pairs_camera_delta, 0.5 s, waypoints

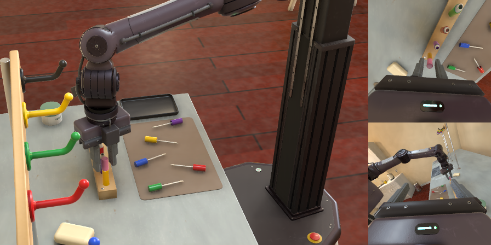R -218 -387 1545, 35 61 -71, -88 47 -3, 110. L -174 87 1343, -3 81 58, 82 -32 48, 28. Camera 1724, 3 -81 -58

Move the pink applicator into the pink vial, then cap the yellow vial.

R: position x=+0 y=+0 z=+0 rotation rx=+0.0 ry=+0.0 rz=+0.1 | L: position x=+0 y=+0 z=-1 rotation rx=+0.0 ry=-0.1 rz=-0.1 grip=-28
